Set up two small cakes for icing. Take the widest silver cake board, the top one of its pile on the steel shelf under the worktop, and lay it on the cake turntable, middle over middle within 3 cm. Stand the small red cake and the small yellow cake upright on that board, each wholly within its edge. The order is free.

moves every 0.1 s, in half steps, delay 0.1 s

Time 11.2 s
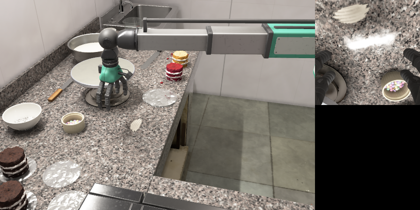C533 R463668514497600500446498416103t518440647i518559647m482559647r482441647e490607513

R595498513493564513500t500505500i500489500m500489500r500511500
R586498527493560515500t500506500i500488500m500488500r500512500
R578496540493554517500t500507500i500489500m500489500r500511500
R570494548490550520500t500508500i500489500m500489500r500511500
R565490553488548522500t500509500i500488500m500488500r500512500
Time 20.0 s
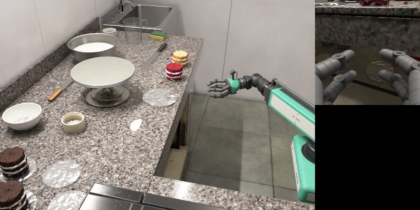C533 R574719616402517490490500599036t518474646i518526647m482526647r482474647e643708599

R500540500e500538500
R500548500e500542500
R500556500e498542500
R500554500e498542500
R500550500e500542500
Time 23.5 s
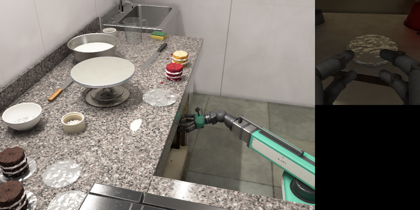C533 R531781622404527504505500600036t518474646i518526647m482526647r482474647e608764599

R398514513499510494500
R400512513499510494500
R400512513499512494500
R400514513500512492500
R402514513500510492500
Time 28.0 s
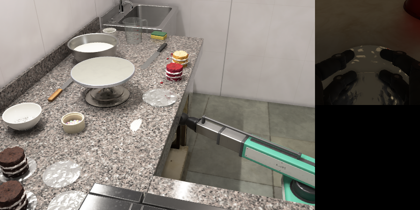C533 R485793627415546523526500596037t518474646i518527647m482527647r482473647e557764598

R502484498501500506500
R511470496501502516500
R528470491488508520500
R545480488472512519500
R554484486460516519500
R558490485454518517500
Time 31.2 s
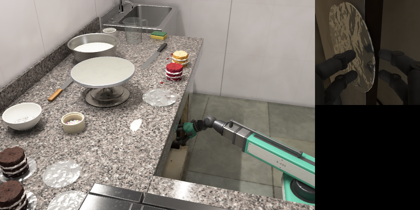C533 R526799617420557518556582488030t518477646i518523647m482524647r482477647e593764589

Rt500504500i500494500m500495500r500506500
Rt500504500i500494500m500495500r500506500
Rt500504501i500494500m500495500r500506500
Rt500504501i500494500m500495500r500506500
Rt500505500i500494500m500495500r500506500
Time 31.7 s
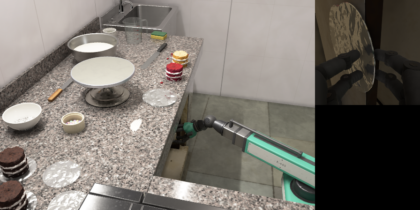C533 R526799617420557518556582488014t518483647i518514647m482516647r482486647e593764589

Rt500506500i500494500m500495500r500506500
Rt500506500i500494500m500495500r500506500
Rt500506500i500499499m500495500r500501499
Rt500506500m500497500r500501499
Rt500505497i500489495m500492496r500511495
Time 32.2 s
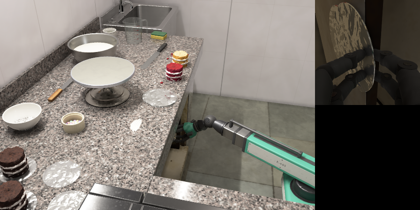C533 R526799617420557518556582488003t518491647i518509648m482510647r482491648e593764589

Rt500512493i500476488m500480490r500523489
Rt500520488i500466480m500470482r500531482
R500494500501500504500t500520488i500465478m500469480r500533479
R500482500502500511500t500518489
R500472500505500517500t500518490
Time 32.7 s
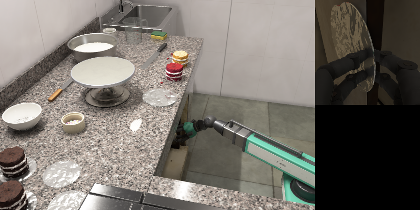C533 R525798617419555518554583488000t518495645i518508647m482508646r482493646e593764589

R502466500504500519500i500467479m500470481r500531481
R502464500504500519500m500471482
R504460499504500519500
R509458496504498521500
R515452495506496524500t500520489i500470481m500473483
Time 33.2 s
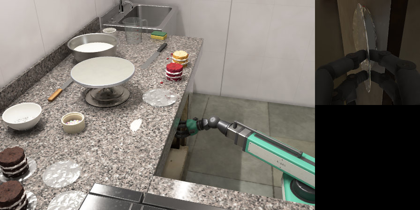C533 R526788617410539520538592492000t518493646i518505646m482507645r482494646e599764587

R528448491505490527500
R548442485504482529500
R563446478505476527500
R574454474502472523500t500521488i500471482m500474485
R583464471500468518500
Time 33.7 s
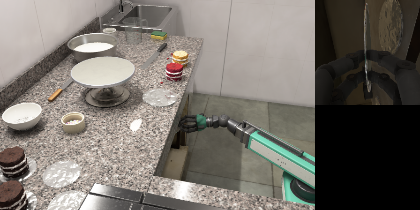C533 R536773613402515509515599499000t518493646i518505645m482506644r482494646e612764588

R592472469499468514500
R594482469498470510500
R595488472499470506500
R597492474499470504500
R599494474499470504500
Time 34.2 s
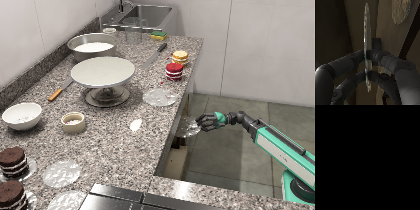C533 R562766604402504480503600501000t518493646i518505645m482506644r482494646e633764594

R598496476497472504500
R596496478498472502500
R581498481498476500500
R560498487498482500500
R536500493500490500500
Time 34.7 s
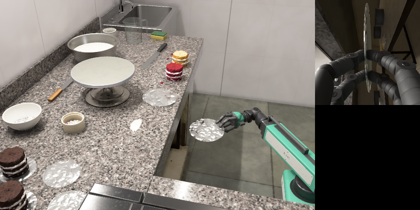C533 R588764597410500456500600500000t518493646i518505645m482506644r482494646e650764600

R515500499500496500500
hold
hold
Rt500521487i500472483m500475486r500531480
R498498500
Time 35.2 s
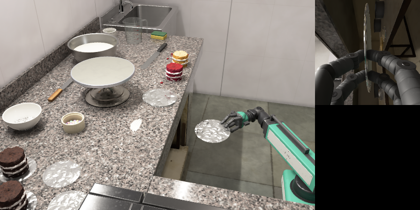C533 R593764596412500452500600500000t518493646i518505645m482506644r482494646e653764602

R500490500e498490502
R500478500e500478502
R500464500e500466502
R500456500e500458502
R500446500e500456502
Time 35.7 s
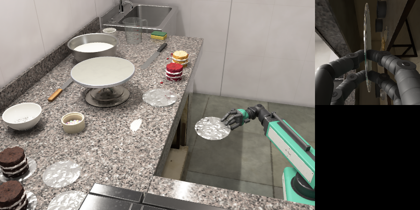C533 R593758596412500452500600500000t518493646i518505646m482506645r482494646e653759602

R500442500e500456502
R500446500e500458502
R500450500e500458502
R500454500e500458502
R500452500e500458502
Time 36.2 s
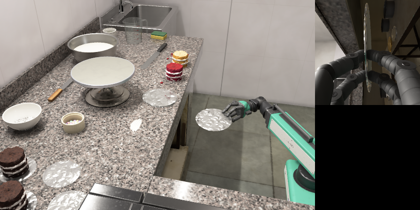C533 R593744596412498452499600499000t518493646i518505646m482506645r482494646e653746602

R500450500e500458502
R500450500e500458502
R500452500e500458502
R500452500e500458502
R500452500e500458502
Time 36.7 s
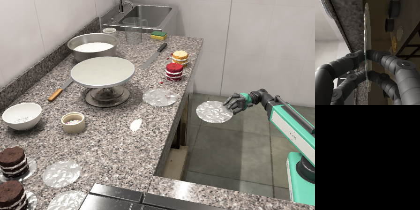C533 R593732596412499452499600499000t518493646i518505646m482506645r482494646e653734602

R500450500e500458502
R500450500e500458502
R500456500t500522487i500472484e500458502
R500466500e500458502
R500478500e500474502
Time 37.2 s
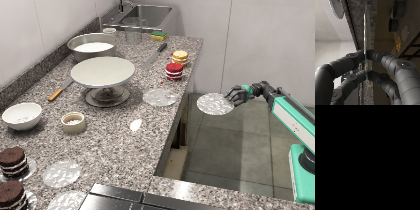C533 R593720596412500452500600500000t518493646i518505646m482506645r482494646e653721602

hold
hold
hold
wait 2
R500494500t500522486m500476487
R500488500
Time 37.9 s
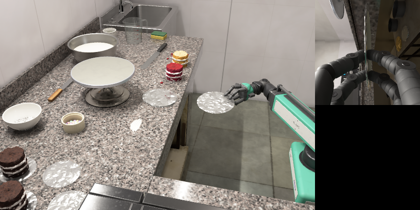C533 R593718596412500452500600500000t518493646i518505646m482506645r482494646e653718602

R500480500e500482502
R500474500e500474502
R500466500e500468502
R500460500e500462502
R500454500e500458502
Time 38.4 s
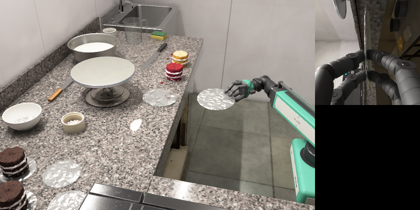C533 R593711596412500452500600500000t518493646i518505646m482506645r482494646e653710602

R500448500e500458502
R500444500e500458502
R500446500e500458502
R500450500e500458502
R500452500e500458502
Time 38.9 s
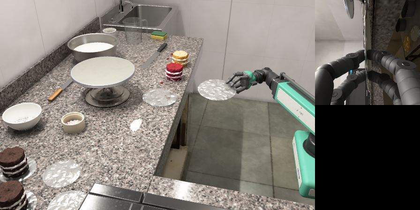C533 R593698596412498452499600499000t518493646i518505646m482506645r482494646e653697602

R500450500e500458502
R500450500e500458502
R500452500e500458502
R500452500e500458502
R500450500e500458502
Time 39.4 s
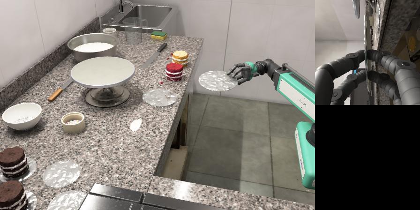C533 R593685596412499452499600499000t518493646i518505646m482506645r482494646e653685602

R500450500e500458502
R500450500e500458502
R500454500e500458502
R500454500e500458502
R500452500e500458502
